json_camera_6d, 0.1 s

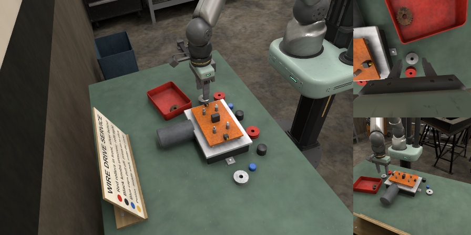R 91 -91 915, 12 69 71, -30 -66 69, 53. Camera 648, -12 -69 -71
{"arm": {"position": [0.091, -0.091, 0.915], "rotation": [-0.947, 0.295, -0.128, -0.298, -0.658, 0.691], "gripper": 0.053}}

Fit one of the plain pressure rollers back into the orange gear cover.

{"arm": {"position": [0.091, -0.090, 0.916], "rotation": [-0.947, 0.294, -0.128, -0.298, -0.659, 0.691], "gripper": 0.053}}
